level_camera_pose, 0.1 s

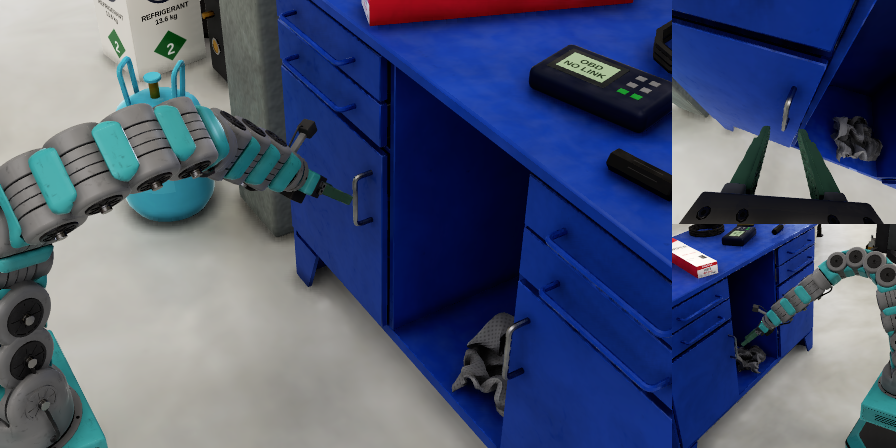R -31 1091 1487, 50 69 52, 72 0 -69, 40. Camera 1613, -2 62 79, 100 3 0
R492773622550569552572500431040

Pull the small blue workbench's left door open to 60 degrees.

R493774623
